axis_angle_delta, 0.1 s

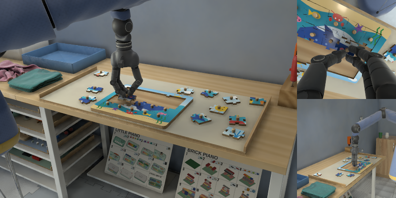R 658 -70 68, 0 0 -100, -49 87 0, 0, tips 0 -12 176, 15 14 178, -15 8 177. Camera -133 -891 570, 67 60 -43, 65 -76 -4

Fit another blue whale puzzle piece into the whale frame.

position: 0.0 0.0 -0.4; rotation: 0.06 0.06 -1.00 1.0; gripper: 0.0; thumb: 0.0 0.3 -0.1; index: 0.0 -0.5 -0.2; middle: 0.0 0.0 0.0
